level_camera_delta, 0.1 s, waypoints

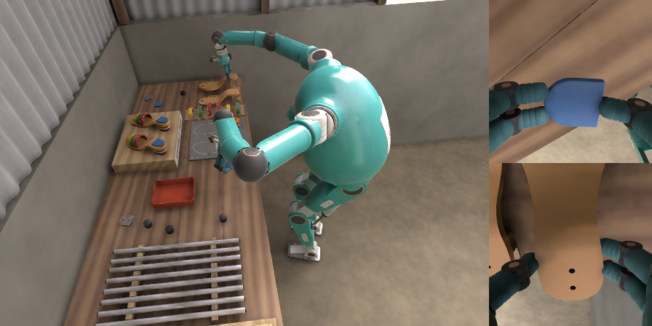R -131 863 1594, 16 99 2, -8 0 100, 53, tips 0 -37 145, 12 32 146, -12 35 146. L -95 846 829, 2 100 -1, 57 -1 82, 41, tips 0 32 130, 12 -26 130, -12 -26 130. Base. Camera 956, -3 71 71, 100 4 0

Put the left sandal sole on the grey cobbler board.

R500500500500500500485t500534488i500473492m500471492 L500500500500500500486t500492497i500508497m500508497 B500500500
